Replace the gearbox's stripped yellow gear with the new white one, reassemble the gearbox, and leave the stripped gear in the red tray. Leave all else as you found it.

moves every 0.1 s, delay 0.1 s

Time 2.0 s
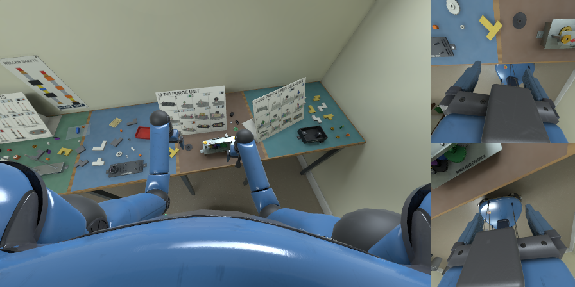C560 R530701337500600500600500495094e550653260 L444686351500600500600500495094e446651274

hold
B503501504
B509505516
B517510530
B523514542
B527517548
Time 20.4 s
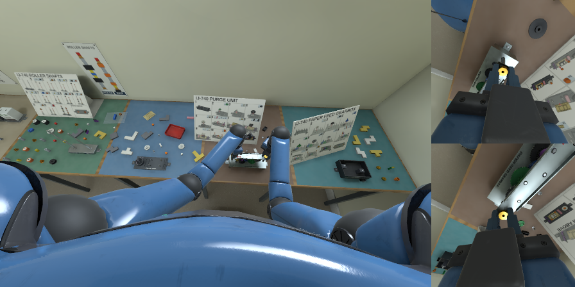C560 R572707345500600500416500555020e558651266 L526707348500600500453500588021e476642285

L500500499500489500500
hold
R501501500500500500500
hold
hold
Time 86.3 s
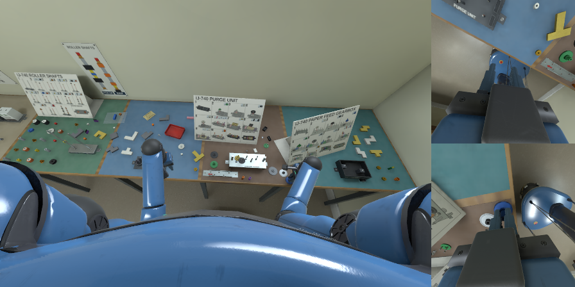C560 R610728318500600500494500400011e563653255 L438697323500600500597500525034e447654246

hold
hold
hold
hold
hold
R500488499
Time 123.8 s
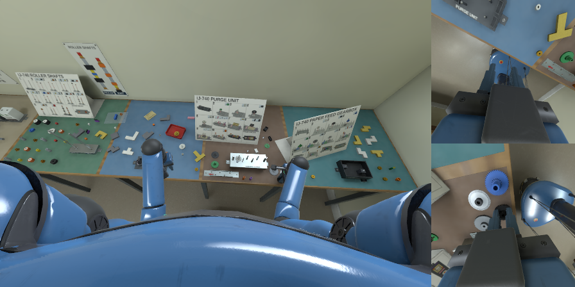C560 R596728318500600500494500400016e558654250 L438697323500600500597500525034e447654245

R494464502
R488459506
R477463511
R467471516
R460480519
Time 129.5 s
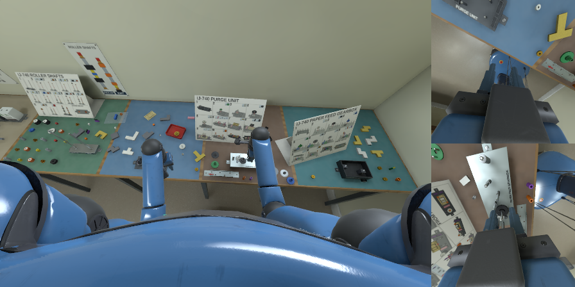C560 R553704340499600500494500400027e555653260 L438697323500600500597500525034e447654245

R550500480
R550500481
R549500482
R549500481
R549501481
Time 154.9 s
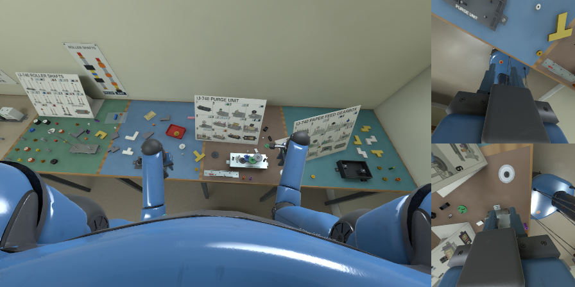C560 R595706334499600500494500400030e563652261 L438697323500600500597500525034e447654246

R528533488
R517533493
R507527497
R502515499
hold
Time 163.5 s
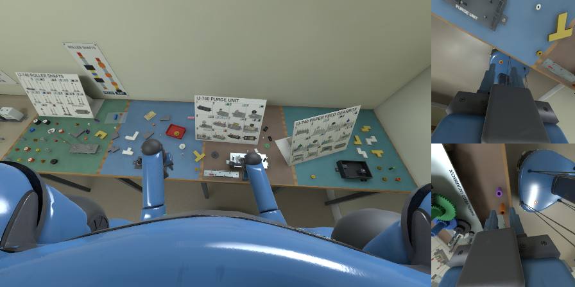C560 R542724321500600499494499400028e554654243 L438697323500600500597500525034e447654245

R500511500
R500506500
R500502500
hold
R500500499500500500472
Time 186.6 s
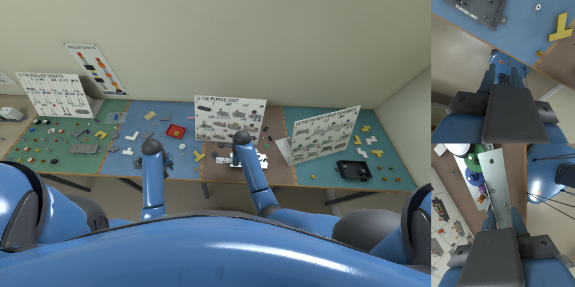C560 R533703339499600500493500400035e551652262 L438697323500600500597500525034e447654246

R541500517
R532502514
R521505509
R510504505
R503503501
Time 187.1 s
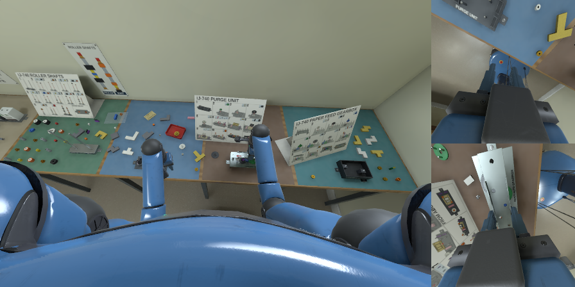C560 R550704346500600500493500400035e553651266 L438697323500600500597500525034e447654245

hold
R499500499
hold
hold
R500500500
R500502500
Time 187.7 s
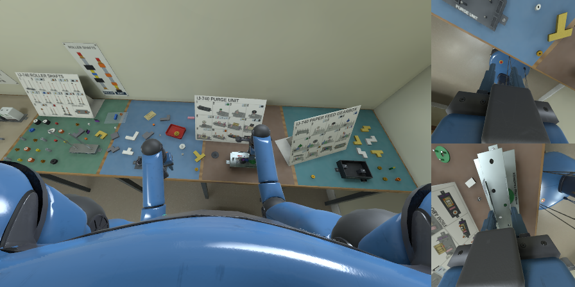C560 R550705346500600500493500400035e553651266 L438697323500600500597500525034e447654245

R500504500
R500505500
R500505500
R499504500
R499504500500500500513
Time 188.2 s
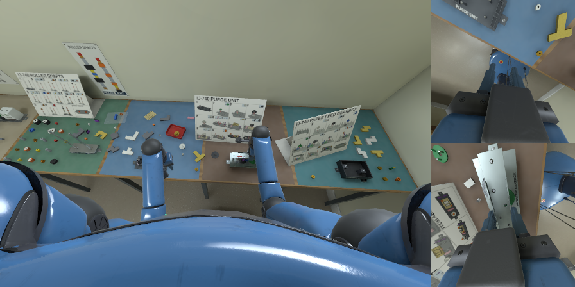C560 R550708346500600500493500400035e553651266 L438697323500600500597500525034e447654246

hold
R500501500
hold
hold
hold
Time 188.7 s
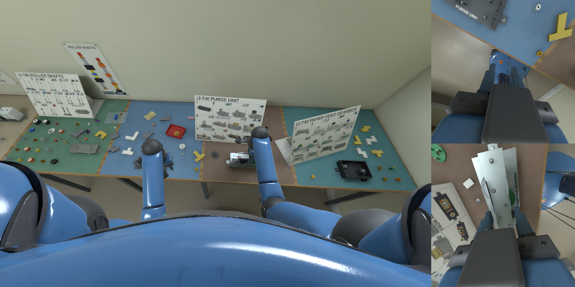C560 R550709346500600500493500400048e553651266 L438697323500600500597500525034e447654245

R500493499 L503500501500500500503
R502487499500499500487 L506500502500501500500
R509488498500498500500 L507499502
R516492496500497500500 L507499502
R517496495500492500500 L507500503500501500503
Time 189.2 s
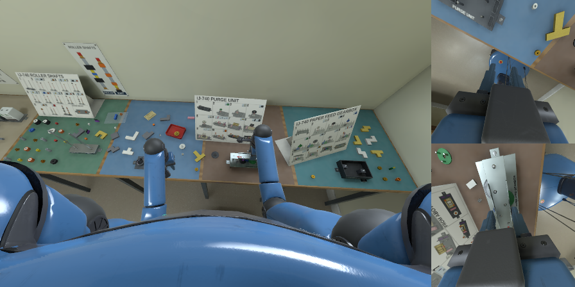C560 R554704345500600500496500400035e554652265 L441697324500600500597500524037e447654246

R517499496500487500500 L507500503
R525500495500484500500 L508500503500501500500
R534500492500482500500 L509500503
R539500490500481499500 L511499504500501500500
R540500490500481499500 L512499504500502500500
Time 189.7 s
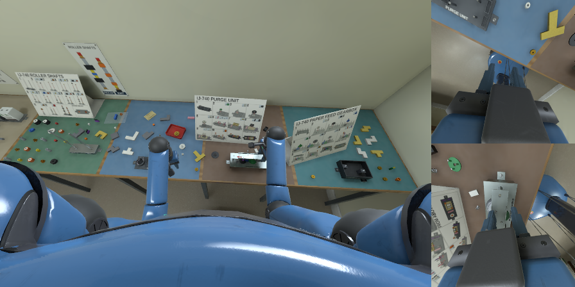C560 R570704341500600500527500404035e557652263 L446697326500600500598500522037e447654248

R540500491500482500500 L513500504
R540499491500482500500 L513500505500501500500
R540499491500481499500 L512500505500502500500
R540500491500481499500 L512500504
R540500490500481499500 L512501504500502499500
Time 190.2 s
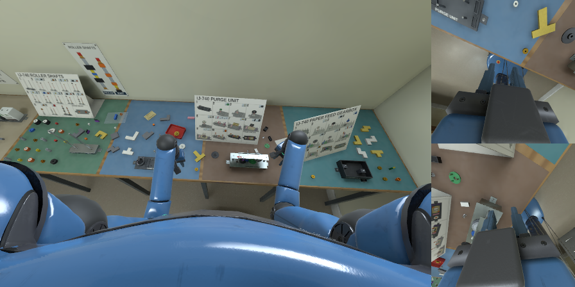C560 R592704336500600501559501419035e562652262 L453697329499600500598501519037e447654251

R540500490500482500500 L512502505500502499500
R539500491499482500500 L512502505500502500500
R539499491500481499500 L512502504501502500500
R536500491500482499500 L512502504500502500500
R531500493500483499500 L512503504500503500500
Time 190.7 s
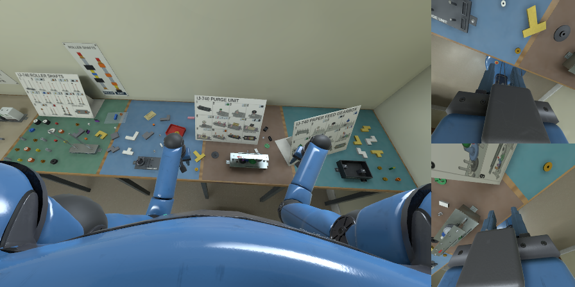C560 R613704331499600500583501445035e569651265 L460698331500600500599500515037e447654254

R525499495500482499500 L511504504
R520500495500482500500 L509505504500502500500
R517500496500482500500 L508507504500502500500
R516501496500481499500 L508509503500502499500
R516501496500481499500 L508510502500502499500
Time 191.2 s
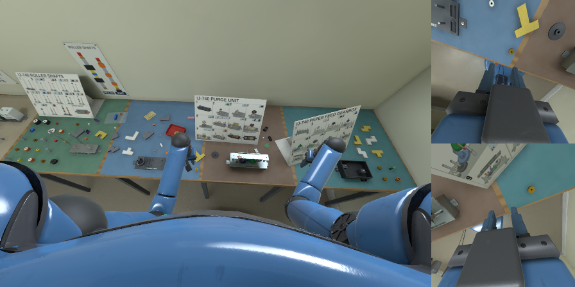C560 R625704328500600500597500477035e574649267 L465702333500600500599500511037e448654256

R517502496500482500500 L507510503500502500500
R524506494500485500500 L507510503500502500500
R533512492500487500500 L508512503500502500500
R537522492500486500500 L509524503500503500500
R534531492500485499500 L509537503500504500500
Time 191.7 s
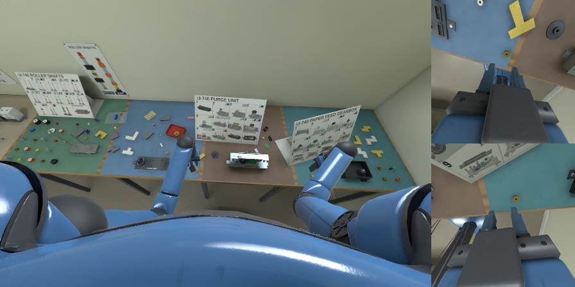C560 R640710325499600500600501508035e583646270 L470710335500600500600500506037e449654258

R522533495500487499500 L506535502501504500500
R510528498500490499500 L502525501501503500500
R502515499500494499500 L499513500
hold
hold
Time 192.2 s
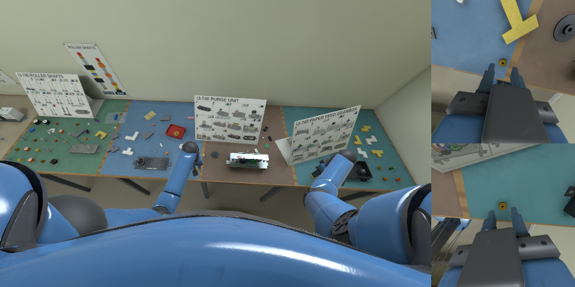C560 R647722323500600500597500523035e588643272 L471722335500600500600500502037e449654259

hold
R500513500 L501511500
R500524500 L501523500
R500524500 L500524500
R501518501 L500518500
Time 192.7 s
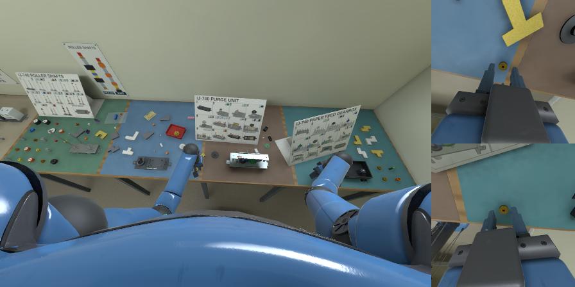C560 R646729323500600500597500523035e589642274 L471729336500600500600500502037e450654260

R500510500 L500510500
hold
hold
R499499499500500500465 L499499499500500500464
hold
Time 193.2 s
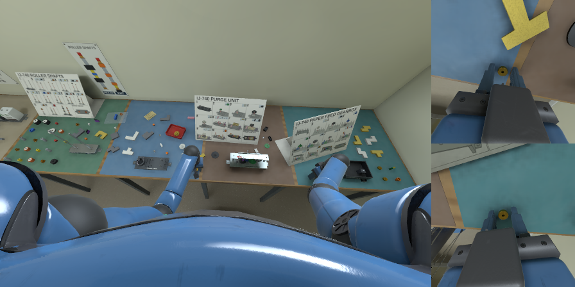C560 R646732323500600500597500523035e591640276 L471732336500600500600500502037e450654261

R500500500 L500500500
hold
hold
hold
hold
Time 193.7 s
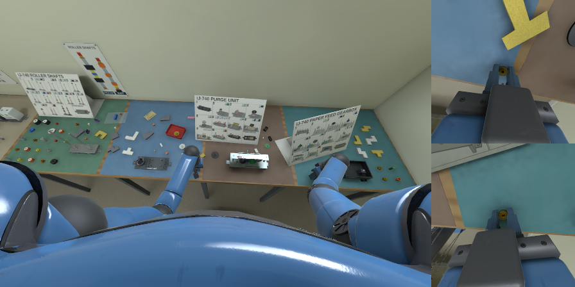C560 R646732323500600500597500523020e591640275 L471732336500600500600500502020e450654261

hold
R500492500 L500493500
R500484500 L500486500
R500477500 L500480499
R498471500 L500476499
R493462502500497501500 L503470501500499500500
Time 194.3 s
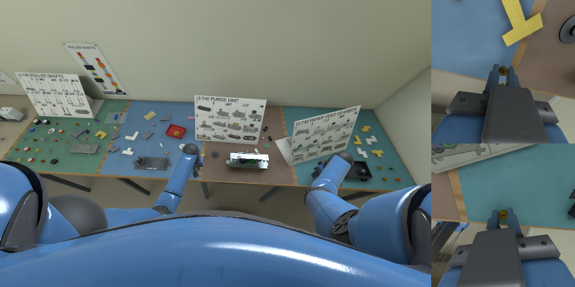C560 R646722323501600500597499523020e588643272 L471724335500600500600500502020e449654259

R485456504500494501500 L507465502500497500500
R472460508500493500500 L515465503500496500500
R459469512499492500500 L522468505499496500500
R452480514499489500500 L529474507499495500500
R450489515500485501500 L535480508500494499500
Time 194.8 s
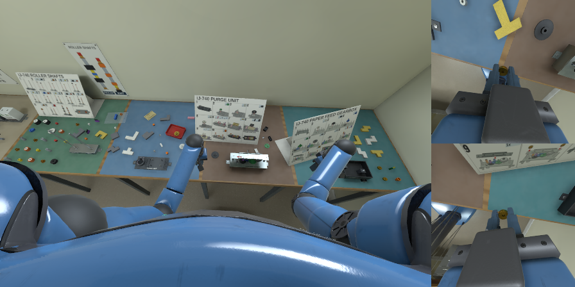C560 R629703328501600500593499538020e576648268 L481706338499600500600501509020e452653264

R448495515500485501500 L539487509500494499500
R447498515500486501500 L541492509500493500500
R447500515500488501500 L542495509500493500500
R447500515500490501500 L542497509500494499500
R447500515500490500500 L541499509500495499500
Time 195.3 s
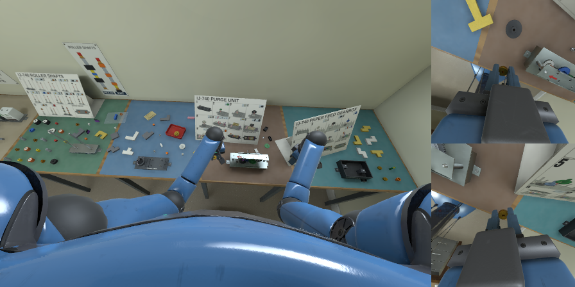C560 R600702337500600500581500559020e565651265 L504702343500600500598500522020e462649275

R448500516500490500500 L541500509500495499500
R454500513500491501500 L539499509500495500500
R462500511500492501500 L535499508500495500500
R470503509501494501500 L528502506500496499500
R478506507501496501500 L521505504501498499500
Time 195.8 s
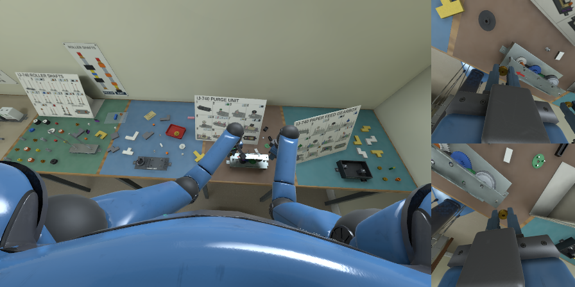C560 R577703344500600500570500572020e559651266 L524703347500600500595500531020e474642284

R488505503 L511505502
R496503501500500500500 L503503501
hold
hold
R500500499
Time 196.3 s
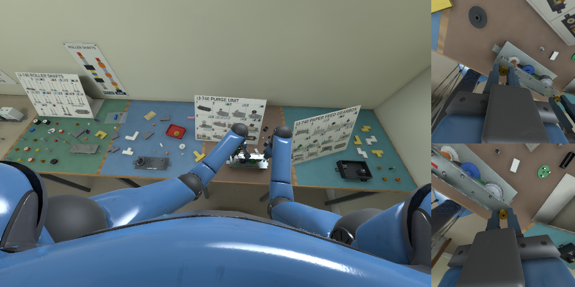C560 R574704345500600500569500572020e559651266 L527704348500600501595500531020e476641286

L500500500
hold
hold
R500502500 L500502499
R500505500 L500505499
R500506500 L500506499
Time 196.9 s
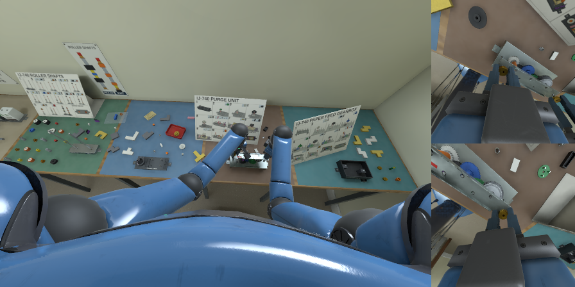C560 R574705345500600500569500572020e559651266 L527705348500600501595500531020e476641286

R500505500500504500500 L500505500500504500500
R500503499500522500500 L500503500500522500500
R499502499500541500500 L500501500500541500500
R499502499500549500500 L500501500500549500500
R500502499500551500500 L500501500500551500500
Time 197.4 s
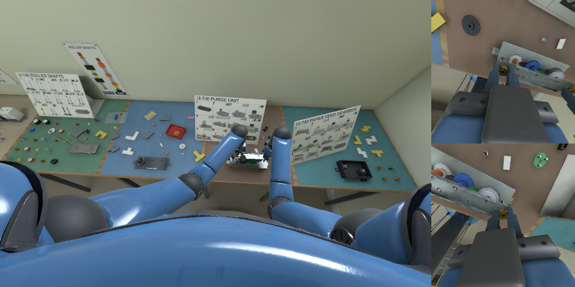C560 R574707345500600500593500538020e559651266 L527707348500600500599500489020e477641286

R500502499500551500500 L500501500500551500500
R500502499500551500500 L500501500500551500500
R500502499500551500500 L500501500500551501500
R500502499500551500500 L500501500500551501500
R500501499500552501500 L500501500500551500500
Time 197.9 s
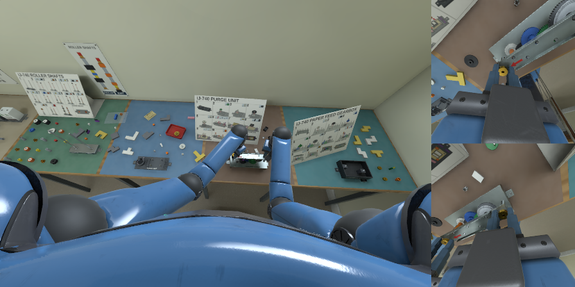C560 R574707345500600500583500445020e559651266 L527707348500600500547500412020e477641286

R500501499500552501500 L500501500500551500500
R500501499500551500500 L500501500500551500500
R500501499500551500500 L500501500500551500500
R500501499500551500500 L500501500500551500500
R500501499500552500500 L500501500500552500500
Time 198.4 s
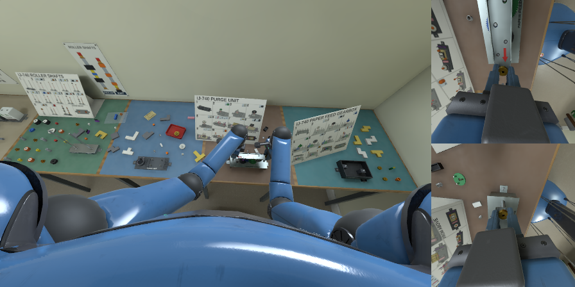C560 R574707345500600500510500401020e559651266 L527707348500600500462500408020e477641286

R500501499500552500500 L500501500500551500500
R500501499500551500500 L500501500501551500500
R500501499500551500500 L500501500501551500500
R500501499500551500500 L500501500500551500500
R500501499500551500500 L500501500500552500500
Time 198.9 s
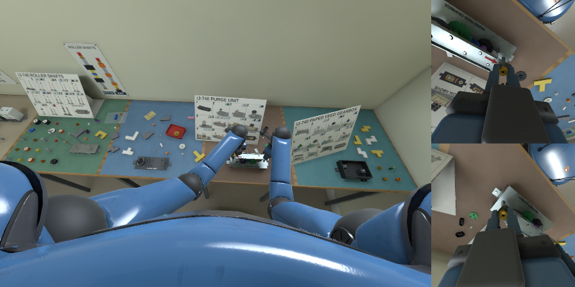C560 R574707345500600500417500444020e559651267 L527707348500600500400500490020e477641286

R500501499500548500500 L500501500500548500500
R500501499500530500500 L500501500500529500500
L500501500500510500500
R500501499500502500500
hold
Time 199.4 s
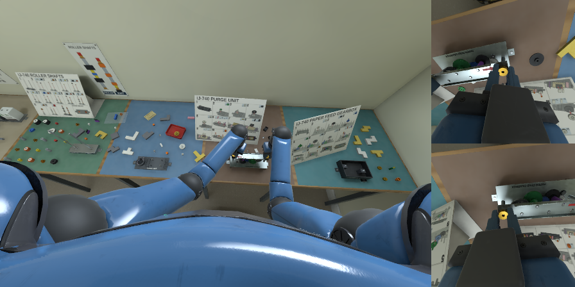C560 R574707345500600500400500496020e559651267 L527707348500600500411500545020e477641286

hold
R500501499500499500510 L500501500500500500510
R500501499500499500508 L500501500500500500508
hold
hold
hold
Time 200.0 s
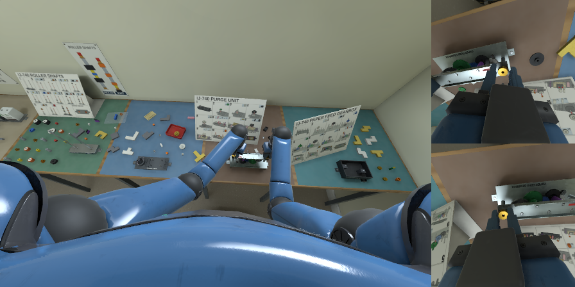C560 R574707345500600500400500496029e559651266 L527707348500600500411500545030e477641286

hold
R500500500500496500500 L500499499500496500500
R500500500500477500500 L500499499500477500500
R500499500500457500500 L500500500500456500500
R500499500500448500500 L500500500500447500500
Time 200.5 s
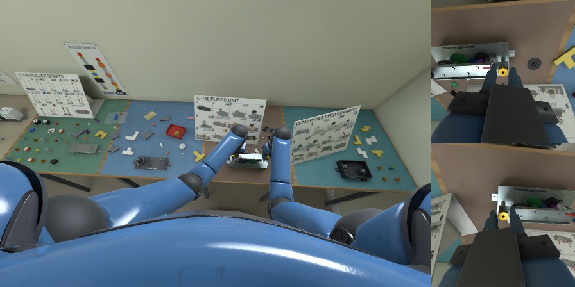C560 R574707345500600500407500463028e559651266 L527707347500600500401500511028e477641286

R499500500500446500500 L500500500500446500500
R499500500500446500500 L500500500500446500500
R500499499500446500500 L500500500500446500500
R500499499500446500500 L500499500500446500500
R500500500500446500500 L500499500500446500500
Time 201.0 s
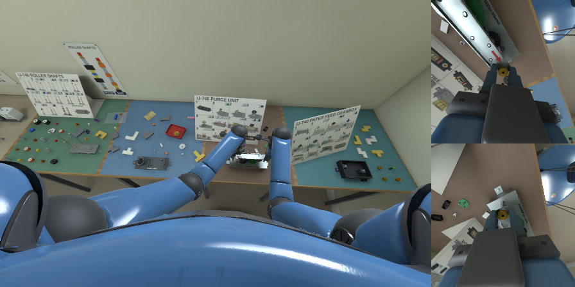C560 R574707344500600500485500401028e559651266 L527707348500600500440500420028e476641286

R500500500500446500500 L500500499500446500500
R500500500500445500500 L500500499500446500500
R500500500500446500500 L499500500500446500500
R500499500500446500500 L499499500500446500500
R500499500500446500500 L500499500500445500500
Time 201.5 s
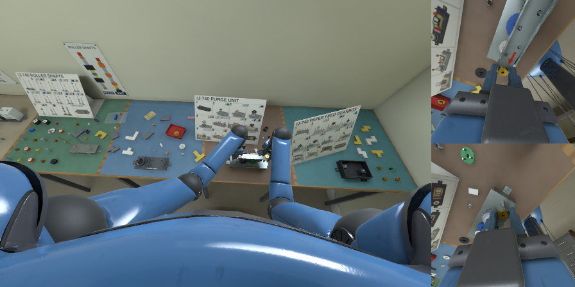C560 R574707345500600500578500437028e558651266 L527707347500600500539500408028e476641286

R500500500500446500500 L500500500500445500500
R500500500500446500500 L500500500500446500500
R500499500500446500500 L500500500500446500500
R500499499500446500500 L500500500500446499500
R500500499500446500500 L500499500500446499500
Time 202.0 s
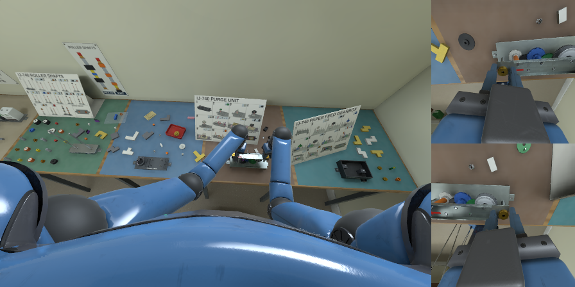C560 R574707345500600500593500536028e559651266 L527707348500600500599500488028e476641286

R500500500500446500500 L500499500500446500500
R500499500500446499500 L500500500500446500500
R500499500500446499500 L500500499500446500500
R500500500500446500500 L500499499500446500500
R500500500500446500500 L500499500500446500500
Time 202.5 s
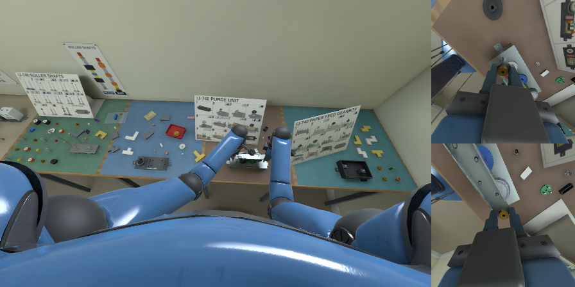C560 R574707345500600500516500599028e559651266 L527707347500600500561500579028e477641286

R500500500500446500500 L500500500500446500500
R500500500500446500500 L500500500500446500500
R500499500500446500500 L500500500501446500500
R500499499500446500500 L500499500501446500500
R500499499500449500500 L500499500500450499500
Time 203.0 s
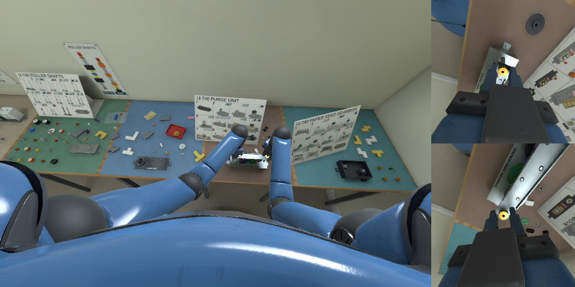C560 R574707345500600500423500564028e559651266 L527707348500600500462500593028e477641286

R500500500500469500500 L500500500500469499500
R500500500500490500500 L500500499500489500500
L500500499
R500500500500500500472 L500500500500500500472
hold
hold
